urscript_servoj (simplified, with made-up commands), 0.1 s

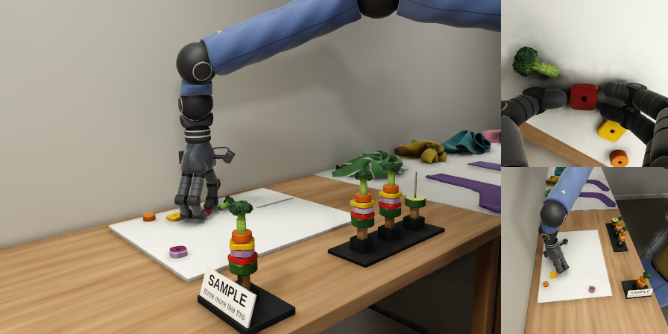R joints 106 19 -125 72 -66 23 40, 945 -165 12, 0 -1 -100, -23 97 -1, 42, tips 0 -34 158, 15 31 159, -15 31 159. Torso joints 627. Camera 291 642 349, 52 -82 -21, -85 -53 -4
servoj([1.8497, 0.3336, -2.1785, 1.2600, -1.1568, 0.3931, 0.6959])
rq_move(184)
set_thumb([0.000, -0.034, 0.158])
set_index([0.015, 0.031, 0.159])
set_middle([-0.015, 0.031, 0.159])
set_torso([0.627])

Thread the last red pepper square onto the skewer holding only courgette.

servoj([1.8469, 0.3323, -2.1807, 1.2587, -1.1559, 0.3906, 0.6960])
rq_move(200)
set_thumb([0.000, -0.028, 0.158])
set_index([0.015, 0.027, 0.160])
set_middle([-0.015, 0.027, 0.160])
